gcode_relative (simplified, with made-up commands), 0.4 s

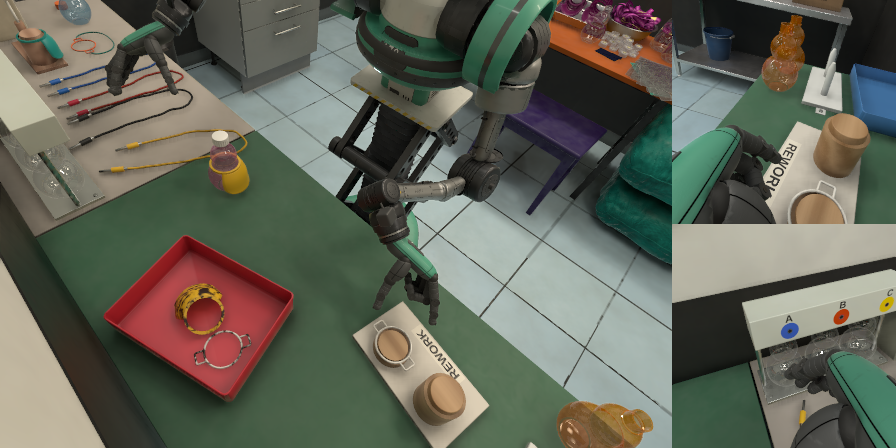R 541 -330 229, 42 49 -76, 76 -65 0, 96, tips 15 -12 123, 21 106 124, 4 107 125, -12 107 122, -28 105 102. L 486 358 87, 63 32 -70, 45 -89 0, 62, tips 15 6 124, 15 -99 125, 6 -44 75, -10 -40 66, -22 -40 60. Base. Camera 821 394 711, -50 -33 -80, -66 75 10

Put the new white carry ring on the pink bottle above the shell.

T2 G91 G1 X19.1 Y4.7 Z-27.5 A0.0 B0.0 C6.8 S62.9
